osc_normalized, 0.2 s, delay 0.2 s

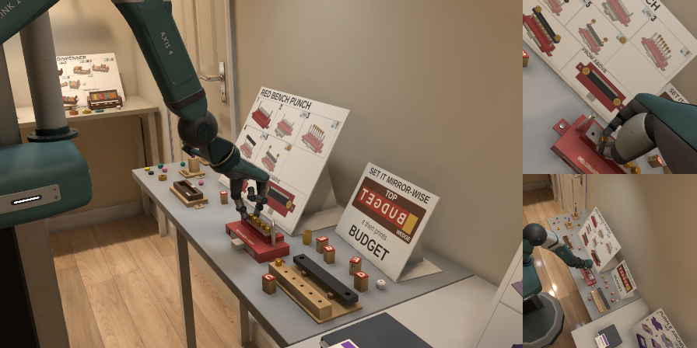R 36 529 60, 0 0 -100, -1 100 0, 5, tips 15 33 124, 16 60 125, 6 45 63. Base. Camera 897 98 474, -84 45 -32, 48 88 -3

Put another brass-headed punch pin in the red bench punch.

[0.005, 0.000, 0.005, 0.000, 0.000, 0.000, 0.76, 0.000, 0.011, -0.001, 0.000, 0.000, 0.000, 0.000, -0.003, 0.023, 0.000, 0.000, 0.000]
